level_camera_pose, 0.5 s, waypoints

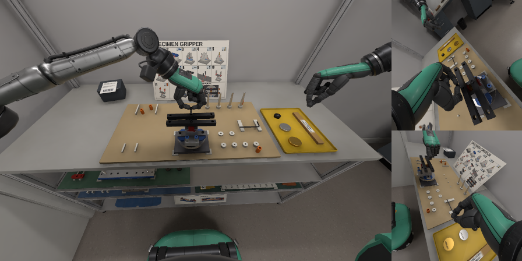R 376 253 349, -23 94 -25, -73 0 68, 0, tips 10 46 123, 21 48 123, 6 44 68, -10 41 60, -22 41 54. L -12 286 355, 1 100 2, -100 2 -5, 0, tips 18 -35 106, 19 -55 107, 7 -45 63, -10 -43 56, -22 -42 51. Base. Head -3 40. Camera 458, 1 74 67, 100 -1 0
R594563337477594475427500568000t500500500i500500500m500500500r500500500l500500500 L497572339501600502400502495000t500500500i500500500m500500500r500500500l500500500 B500500500 E500500

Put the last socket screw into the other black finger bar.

Rt501500500m500500499 L497573339502600502400502495000t501495498i501505498l501501500
